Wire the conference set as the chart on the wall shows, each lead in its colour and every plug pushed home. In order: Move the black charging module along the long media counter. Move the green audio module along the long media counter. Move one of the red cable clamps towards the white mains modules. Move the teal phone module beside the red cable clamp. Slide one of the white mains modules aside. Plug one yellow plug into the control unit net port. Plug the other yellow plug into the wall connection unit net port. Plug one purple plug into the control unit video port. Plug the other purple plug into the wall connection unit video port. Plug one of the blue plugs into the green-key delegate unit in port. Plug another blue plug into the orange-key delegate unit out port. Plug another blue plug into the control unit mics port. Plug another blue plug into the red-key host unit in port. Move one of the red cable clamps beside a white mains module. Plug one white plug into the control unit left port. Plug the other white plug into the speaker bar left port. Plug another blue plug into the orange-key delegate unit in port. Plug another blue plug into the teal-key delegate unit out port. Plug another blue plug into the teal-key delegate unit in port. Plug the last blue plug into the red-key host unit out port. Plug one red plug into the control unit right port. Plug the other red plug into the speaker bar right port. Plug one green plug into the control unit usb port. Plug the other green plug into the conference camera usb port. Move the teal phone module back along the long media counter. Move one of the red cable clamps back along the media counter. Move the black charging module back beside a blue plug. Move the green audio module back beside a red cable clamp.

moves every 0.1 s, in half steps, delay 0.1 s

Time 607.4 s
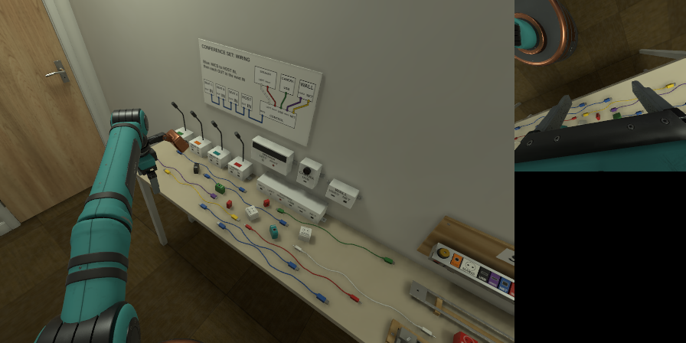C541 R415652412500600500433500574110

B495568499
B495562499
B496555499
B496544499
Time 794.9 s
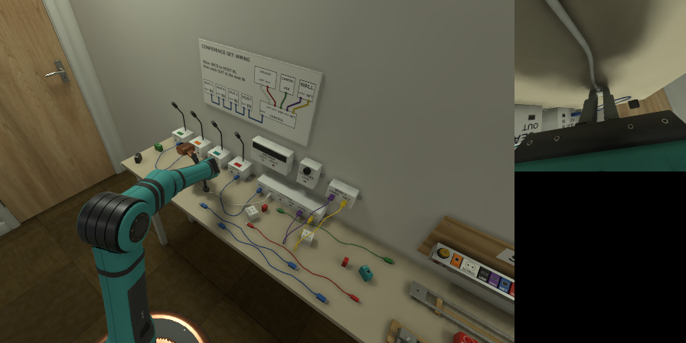C541 R429716490447568550431500427011

R501494498
R501480498
R505458497502504501500
R517428493502512501500
R533402488502522501500
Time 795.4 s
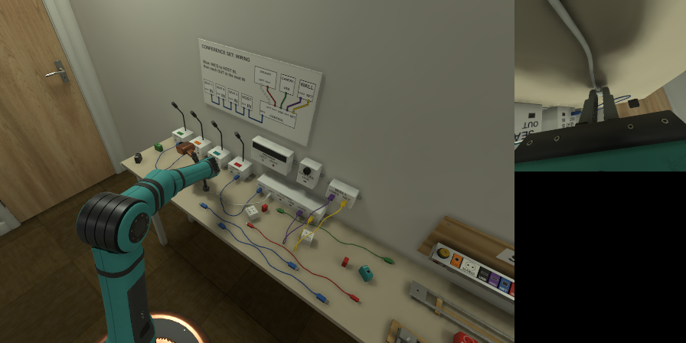C541 R429714490447568550431500427011

R552384483500536500500
R567378480500546500500
R577374477500552500500
R582374474501554498500
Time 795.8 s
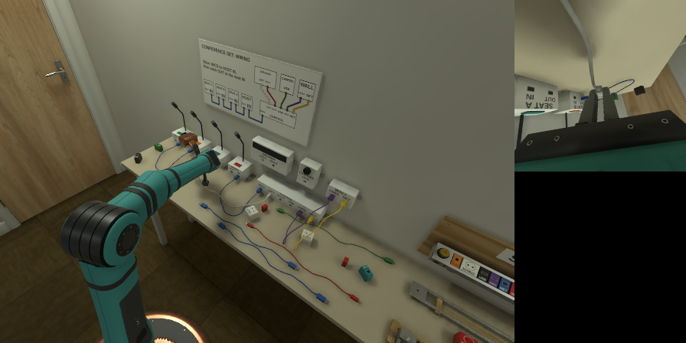C541 R435699488455568557421499438011

R583374472503556499500
R583374472501556498500
R588376469503556499500
R595380468501556498500
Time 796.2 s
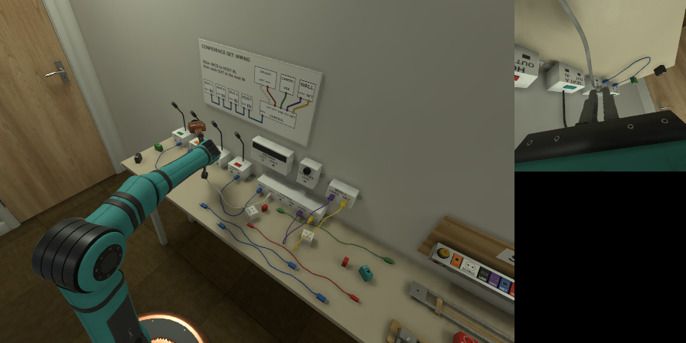C541 R447680484472568568407499463011

R602386464501556498500
R610394460501556498500
R620404455501556498500
R627416451501556498500
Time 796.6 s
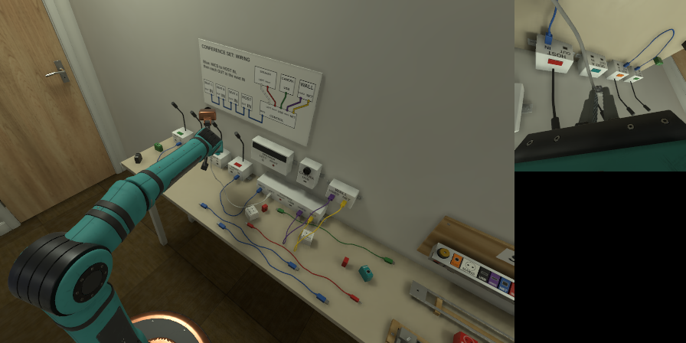C541 R462663480493568573400499491011

R632442450501558498500
R629472451501558498500
R624510454501558498500
R617544458501556498500
